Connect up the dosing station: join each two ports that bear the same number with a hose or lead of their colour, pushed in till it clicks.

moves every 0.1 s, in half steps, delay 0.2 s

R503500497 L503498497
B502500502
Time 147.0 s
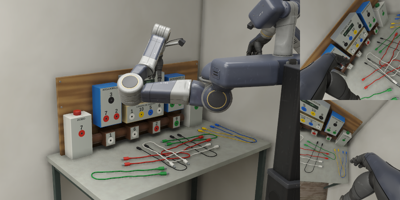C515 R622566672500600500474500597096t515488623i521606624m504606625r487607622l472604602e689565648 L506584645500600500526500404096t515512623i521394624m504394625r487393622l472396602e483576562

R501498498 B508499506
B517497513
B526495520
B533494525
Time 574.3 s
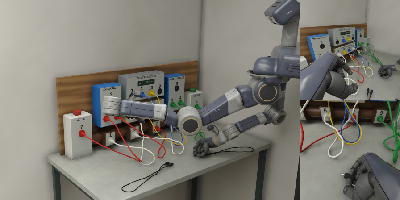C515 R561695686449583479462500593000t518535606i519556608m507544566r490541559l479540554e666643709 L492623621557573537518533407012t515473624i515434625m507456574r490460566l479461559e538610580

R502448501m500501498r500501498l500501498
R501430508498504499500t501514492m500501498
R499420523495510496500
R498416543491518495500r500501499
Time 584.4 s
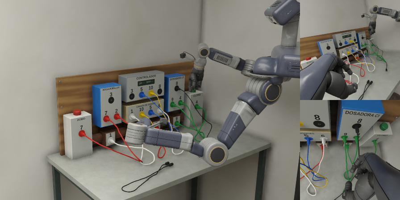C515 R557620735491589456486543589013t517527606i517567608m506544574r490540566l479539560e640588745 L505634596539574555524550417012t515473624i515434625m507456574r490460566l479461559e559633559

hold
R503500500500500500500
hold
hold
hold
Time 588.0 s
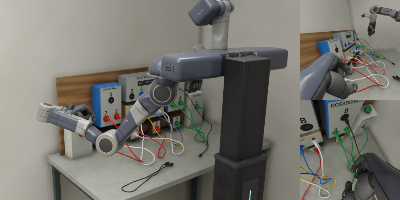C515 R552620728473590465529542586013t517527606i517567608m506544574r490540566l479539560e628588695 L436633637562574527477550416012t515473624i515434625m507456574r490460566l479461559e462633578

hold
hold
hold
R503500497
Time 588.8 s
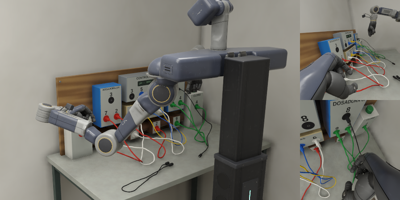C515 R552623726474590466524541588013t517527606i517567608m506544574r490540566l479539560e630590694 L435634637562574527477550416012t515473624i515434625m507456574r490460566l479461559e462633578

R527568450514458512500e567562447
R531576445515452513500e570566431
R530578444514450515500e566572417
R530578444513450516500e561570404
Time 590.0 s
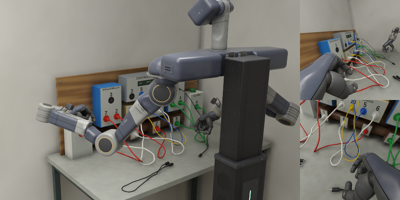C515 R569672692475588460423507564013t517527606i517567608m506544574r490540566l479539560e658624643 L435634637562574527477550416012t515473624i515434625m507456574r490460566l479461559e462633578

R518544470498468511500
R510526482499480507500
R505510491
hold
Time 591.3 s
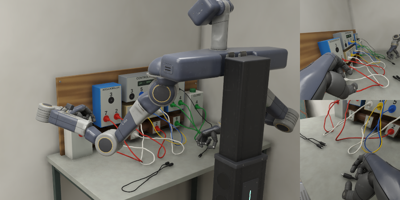C515 R571685686477585453410500543013t517527606i517567608m506544574r490540566l479539560e654630641 L435634637562574527477550416012t515473624i515434625m507456574r490460566l479461559e462633578

R489536501t500504500i500496500e488510508
R496526499i500495500
R501516498t501504500
R501508498i501495500
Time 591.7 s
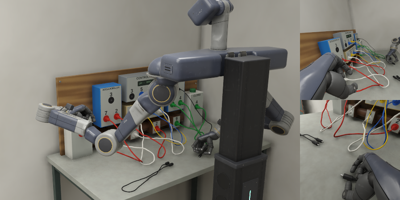C515 R567694686478586454410500544010t517529606i517565608m506544574r490540566l479539560e650633643 L435634637562574527477550416012t515473624i515434625m507456574r490460566l479461559e462633578

R501502498500500500500t500502500i500495500
Ri501495500
Rt500502500i501495500
Ri500499500
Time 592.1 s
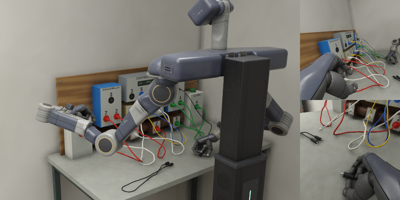C515 R567695686477586454410500544004t518533606i518560608m506544574r490540566l479539560e650633643 L435634637562574527477550416012t515473624i515434625m507456574r490460566l479461559e462633578

Rt501510495i502489494m500500499r500500499l500500499
Rt502522487i504479485m500500497r500500497l500500497
Rt503525483i505476481
Rt503522487i504480486m500500497r500500497l501500497
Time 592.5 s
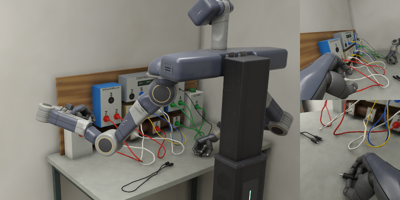C515 R567695686478586454410500544001t518534606i519557608m506544573r490540565l479539559e650633643 L435634637562574527477550416012t515473624i515434625m507456574r490460566l479461559e462633578

Rt502518490i503483489m500500497r500500497l501501497
Rt502513493i503486492m500500497
R500500500m500500497r500500497l500500498
Rm500500497r500500497l500500498
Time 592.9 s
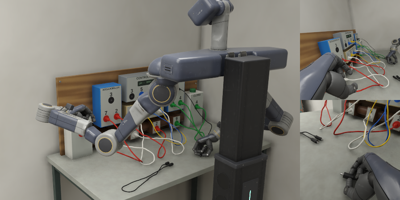C515 R567695686478586454410500544000t518535606i519557607m506544569r490540561l479540555e650633643 L435634637562574527477550416012t515473624i515434625m507456574r490460566l479461559e462633578

hold
Rt501514492i503487492m501500497r500501498l500501498
hold
R500494500
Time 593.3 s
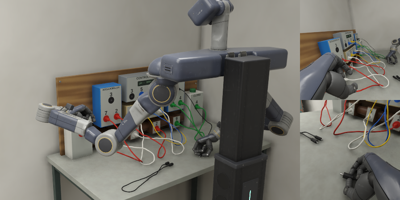C515 R567695686478586454410500544001t518535606i519556607m506544565r491540558l479540553e650633643 L435634637562574527477550416012t515473624i515434625m507456574r490460566l479461559e462633578

R501486498m500501498r499501499l500501499
R501468498
R501448498
R499432502501506498500r500501499
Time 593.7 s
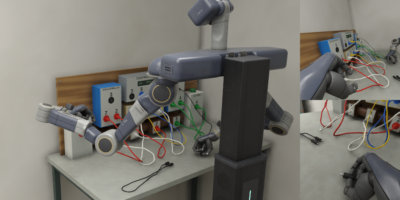C515 R567692686478586454410500544001t518535606i519556607m507545563r490542557l478542551e651632643 L435634637562574527477550416012t515473624i515434625m507456574r490460566l479461559e462633578

R495424506502514494500
R488428511502524489500e524470512
R482438518503538484500e520470520
R476444522503546481500e509480526
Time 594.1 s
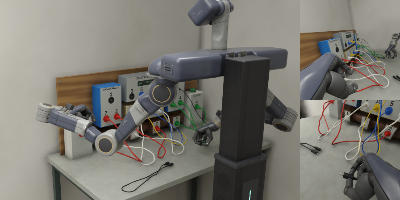C515 R566677688477588457415504553001t518535606i519556607m507545562r490542556l478542551e656627644 L435634637562574527477550416012t515473624i515434625m507456574r490460566l479461559e462633578

R472448523501550477500e492492538
R471450525500552476500t502517490i503484490
R471450528498554477500t502520488i504482488
R472452529495554478500t503522485i505479485
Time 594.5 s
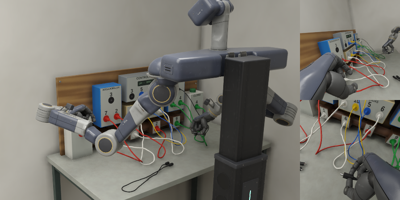C515 R560665694479592467441515579001t518535606i519556607m507545562r490542556l478542551e655624652 L435633637562574527477550416012t515473624i515434625m507456574r490460566l479461559e462633578

R472452529493554478500t504525483i505477482
R471452531490552478500t504527481i506475480e429480602
R473452532487552481500t504528479i506474478e424468598
R470452535488552487500e423466584
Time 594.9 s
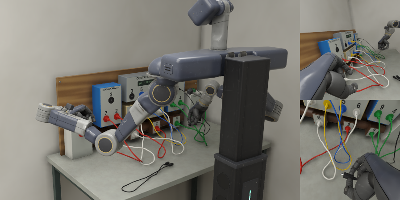C515 R553655701482594470479527594000t518535606i519557607m507545562r490542556l478542551e642623671 L435634637562574527477550416012t515473624i515434625m507456574r490460566l479461559e462633578

R466450542491554495500
R464448554496556502500
R463446565502560510500
R460444571510562513500e442470537
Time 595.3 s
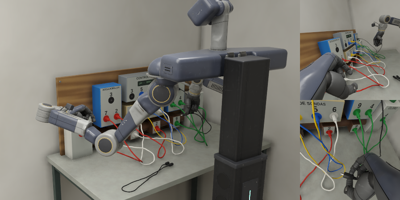C515 R546644711474592472519533592000t518536606i519557608m507545562r490542556l478542551e626616686 L435634637562574527477550416012t515473624i515434625m507456574r490460566l479461559e462633578

R459446573514562515500e439466535
R456448573515560513500e431466531
R455450572515558513500e427464527
R454460569513550509500
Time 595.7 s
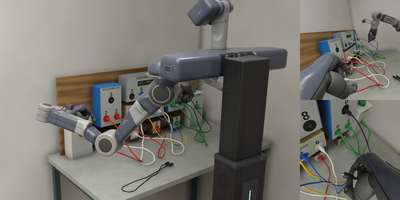C515 R536632728457590496556530577000t517536606i519557608m507545562r490542556l478542551e612610693 L435634637562574527477550416012t515473624i515434625m507456574r490460566l479461559e462633578

R457476566510536506500
R461492558507522504500
R466504550
R473510538
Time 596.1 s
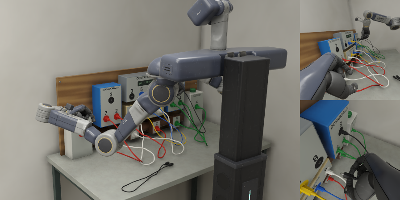C515 R525627743455588515575528560000t517536606i519557607m507545562r490542556l478542551e597603697 L435634637562574527477550416012t515473624i515434625m507456574r490460566l479461559e462633578

R482508524502500501500e480488502
R492506512t504526481i506474480r500501499
Rt504523483i506476482
Rt503520487i504480486m500501499r500501498l500501499
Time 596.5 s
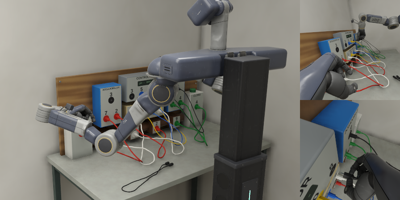C515 R521629750454588516575528560000t517536606i519557608m507545562r490543556l478542551e592601697 L435634637562574527477550416012t515473624i515434625m507456574r490460566l479461559e462633578

Rt503516490i504483489m500501498
Rt502513493i503486492m500501499
R501498498r499500500
hold
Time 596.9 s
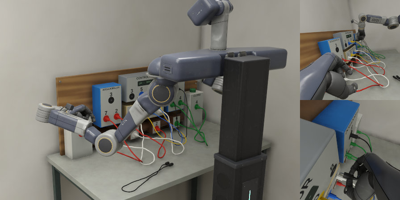C515 R521629750454587516575528560001t518535606i519557608m507546561r490543555l478543550e593601697 L435634637562574527477550416012t515473624i515434625m507456574r490460566l479461559e462633578

Rm500499501r500500501l500499501
hold
hold
hold
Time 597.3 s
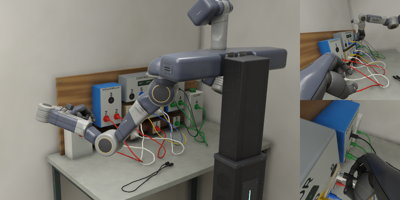C515 R520629750454587516575528560001t518535606i519556608m507545562r490543555l478542551e592601697 L435634637562574527477550416012t515473624i515434625m507456574r490460566l479461559e462633578

hold
hold
hold
hold
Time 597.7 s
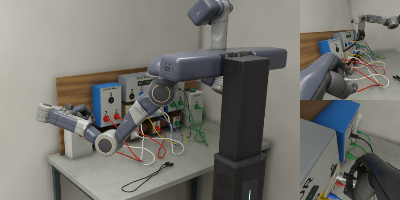C515 R520629750454587516575528560001t518535606i519556608m507545562r490543556l478542551e592601697 L435634637562574527477550416012t515473624i515434625m507456574r490460566l479461559e462633578

hold
hold
hold
hold
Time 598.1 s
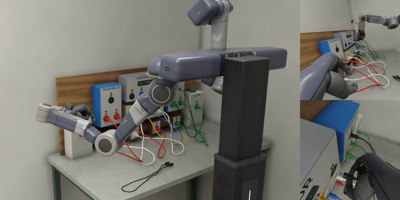C515 R520629750454587516575528560001t518535606i519556608m507545562r490543556l478542551e592601697 L435634637562574527477550416012t515473624i515434625m507456574r490460566l479461559e462633578

hold
hold
hold
R503498500500502500500
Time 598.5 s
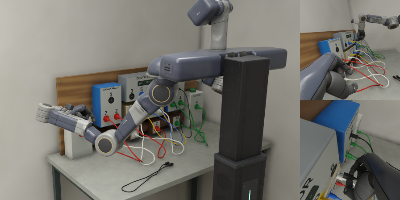C515 R520629750454587516575528560001t518535606i519556608m507545562r490543556l478542551e592601697 L435634637562574527477550416012t515473624i515434625m507456574r490460566l479461559e462633578

R495498506500510500500
R488498511498518499500
R491498511
R495498506500504500500
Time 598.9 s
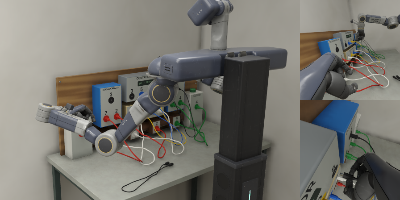C515 R519628751456588519579528554001t518535606i519556608m507545562r490543556l478542551e588599697 L435634637562574527477550416012t515473624i515434625m507456574r490460566l479461559e462633578

R498498506
R499498504
R500500503
R499500504
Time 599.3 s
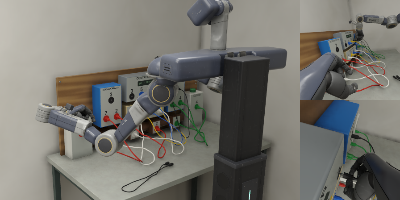C515 R518628753456588520580528553001t518535606i519556608m507545562r490543556l478542551e586598697 L435634637562574527477550416012t515473624i515434625m507456574r490460566l479461559e462633578

R498498506
R496498505
R496500505t502517490i503484489m500500501l501500500
R495500506t503520488i504481487
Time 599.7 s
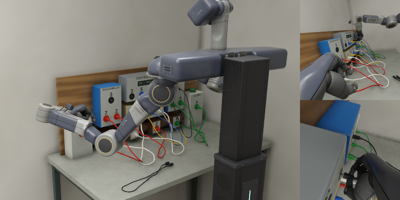C515 R517628754457588520580528553001t517535606i519557608m507545562r490543556l478542551e585597697 L435634637562573527477550416012t515473624i515434625m507456574r490460566l479461559e462633578

Rt504522486i505479485
Rt505525483i505477482
Rt506527481i506475480
Rt506528479i507474478
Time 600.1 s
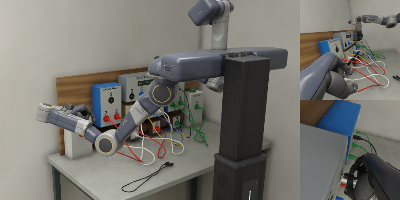C515 R517628754457588520580528553001t516535605i519556607m507545563r490543556l478542551e585597696 L435634637562574527477550416012t515473624i515434625m507456574r490460566l479461559e462633578

hold
R496500505
R495500506500502500500
R491498508500504500500
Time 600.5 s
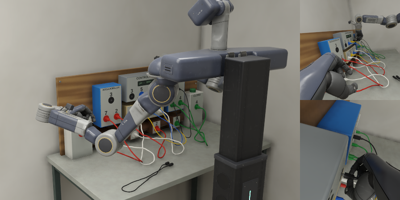C515 R517628754456588520580528553000t516536605i519557607m507545563r490543556l478542551e584597696 L435634637562574527477550416012t515473624i515434625m507456574r490460566l479461559e462633578

R489498509500504500500
R487500512500504500500
R485500514500504500500
R487498515500504500500
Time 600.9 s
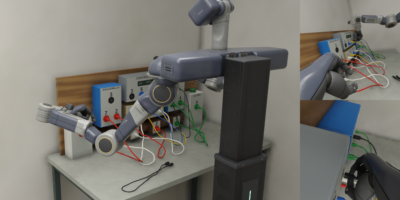C515 R516628755458588521582528550000t515537605i518558607m507545563r490543556l478542551e582596696 L435633637562574527477550416012t515473624i515434625m507456574r490460566l479461559e462633578

R491500511
hold
R491500508
hold
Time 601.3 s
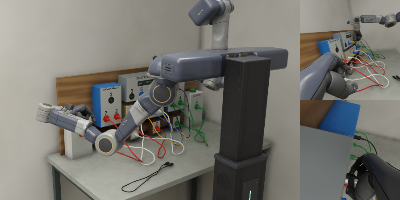C515 R515628756458588522583528548000t514537605i518558607m507545563r490543556l478542551e580595696 L435633637562574527477550416012t515473624i515434625m507456574r490460566l479461559e462633578

Rt506519488i505479487
R495500506500498500500t501506497i501493497
R499502502t500499500i500501500
R501502498t501498500i500502500
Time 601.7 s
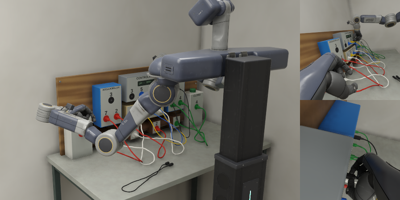C515 R515628756458588522583528548000t514537605i518558607m507545563r490543556l478542551e580595696 L435633637562574527477550416012t515473624i515434625m507456574r490460566l479461559e462633578

R505502494t501496500i500503500
Rt501495500i500503500
Rt502492501i499507500m500499505r500499502l500499501
Rt502494501i499505500m500498507r500498506l501498505
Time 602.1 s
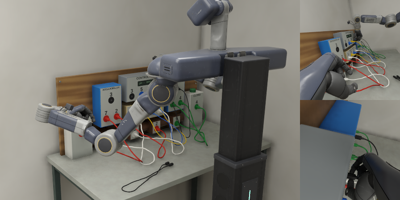C515 R515629756458588521583528548006t514533605i518562607m507545563r490543556l478542551e581596696 L435634638562574527477550416012t515473624i515434625m507456574r490460566l479461559e462633578

R505496497t502497501m500498508r500498504l500498504
R511488491m499500506r500498507l501499506
R518478479t501500501m499501504l500499504
R536464457r500500504l501500504e538500508
